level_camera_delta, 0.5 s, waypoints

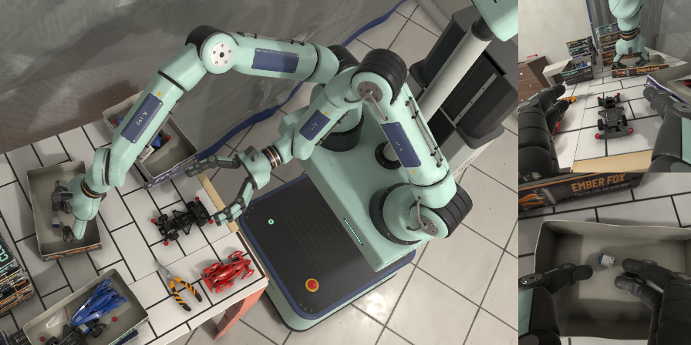R -239 1532 623, -44 89 -14, -30 0 95, 39, tips 0 -30 160, 15 36 163, -15 27 160. L 118 1433 683, -83 22 -52, -49 15 86, 133, tips 0 78 176, 15 -77 178, -15 -77 178. Camera 1547, 15 87 46, 98 -17 0

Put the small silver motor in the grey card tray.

R500484500499500504498t500500499i500494497m500502500 L499501499501500498501t500500500i500500500m500500500
